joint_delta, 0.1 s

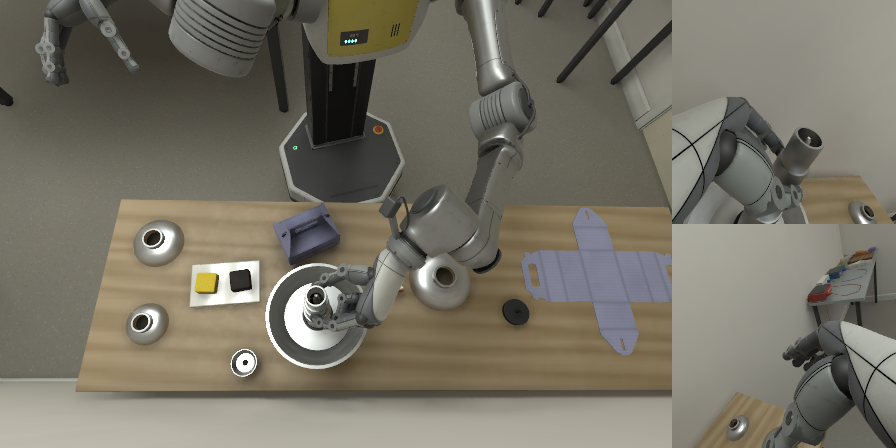R joints 114 35 70 140 -71 -108 -36, 280 -555 371, 81 -4 -58, -5 -100 -1, 104, tips 9 -10 133, 25 112 135, 7 113 135, -11 113 131. L joints 81 7 -38 46 -101 46 -137, 729 -287 265, -22 -80 -55, -97 26 1, 19, tips 15 -26 134, 17 -73 135, 7 -48 68, -11 -46 60. Torso joints 605. Camera 819 -304 845, -34 13 -93, 27 96 4

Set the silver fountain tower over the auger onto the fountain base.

L500500500501500500501485t503479494i502520494m500500500r500500500
